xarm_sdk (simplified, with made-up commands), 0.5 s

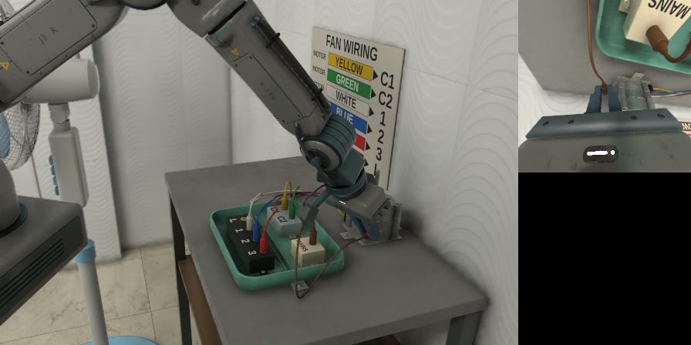R 297 -622 59, 36 -35 -87, 63 77 -5, 11. Base. Camera -452 -598 491, 89 22 -40, 24 -97 0
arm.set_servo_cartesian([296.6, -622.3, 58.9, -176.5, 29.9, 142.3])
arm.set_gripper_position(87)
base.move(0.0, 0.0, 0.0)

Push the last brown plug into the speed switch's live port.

arm.set_servo_cartesian([307.8, -562.1, 132.2, -169.1, 11.6, 155.0])
arm.set_gripper_position(0)
base.move(-0.1, 0.0, 0.0)
